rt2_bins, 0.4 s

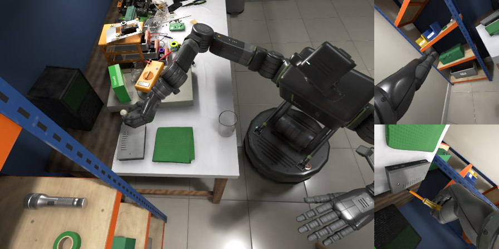R 762 -404 913, 75 -64 -19, 55 75 -37, 14, tips 16 32 123, 21 61 126, 4 61 125, -12 60 121, -27 58 110. L 558 226 879, 39 -14 -91, -85 31 -42, 30, tips 56 -104 75, 27 -144 97, 5 -154 101, -18 -145 98, -39 -121 88. Camera 847 72 1530, -30 -42 -86, -74 67 -7

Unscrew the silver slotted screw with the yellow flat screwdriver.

0 126 105 118 156 104 116 255 128 128 128 128 128 128 128 128 128 128 128 128 128 128 128 128 127 128 128 128 128 174 128 128 128 128 128 128 128 128 128 128 128 128 128 128 128
